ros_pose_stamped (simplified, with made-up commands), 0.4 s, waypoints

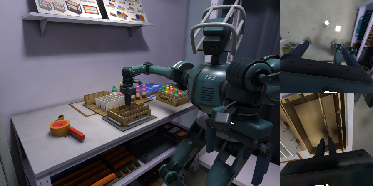R 365 -351 118, 1 -1 -100, -25 97 -2, 13. L 426 406 239, 0 0 -100, 0 -100 0, 110. Base. Camera 774 610 512, -44 -85 -29, -89 46 0
right_pose: {position: {x: 0.3650, y: -0.3512, z: 0.1177}, orientation: {x: -0.125, y: 0.992, z: -0.008, w: 0.005}}
right_gripper: {position: 0.0125}
left_pose: {position: {x: 0.4261, y: 0.4061, z: 0.2392}, orientation: {x: 1.000, y: 0.001, z: 0.000, w: 0.000}}
left_gripper: {position: 0.1100}
base: {forward: 0.0000, left: 0.0000, turn_left: 0.000}

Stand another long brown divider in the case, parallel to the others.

right_pose: {position: {x: 0.4061, y: -0.5035, z: 0.1497}, orientation: {x: -0.136, y: 0.988, z: -0.071, w: 0.013}}
left_pose: {position: {x: 0.4260, y: 0.4059, z: 0.2393}, orientation: {x: 1.000, y: 0.001, z: 0.000, w: 0.000}}
base: {forward: 0.0000, left: 0.0001, turn_left: 0.000}
